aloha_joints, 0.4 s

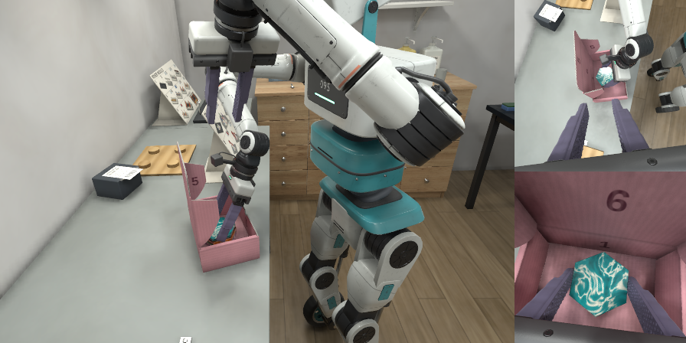R joints 100 5 -120 105 -116 67 111, 467 3 46, 46 -2 -89, -3 -100 0, 85. L joints 108 43 -63 84 -65 107 -36, 460 174 423, 8 -42 -90, -100 0 -9, 38. Torso joints 396. Base. Camera 598 757 625, -28 -83 -48, -94 34 -4
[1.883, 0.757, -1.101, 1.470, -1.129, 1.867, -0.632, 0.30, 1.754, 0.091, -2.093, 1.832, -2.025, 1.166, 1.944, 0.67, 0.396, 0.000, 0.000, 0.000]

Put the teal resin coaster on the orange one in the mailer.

[1.883, 0.757, -1.101, 1.470, -1.129, 1.866, -0.632, 0.30, 1.754, 0.092, -2.093, 1.833, -2.025, 1.166, 1.944, 0.80, 0.396, 0.000, 0.000, 0.000]
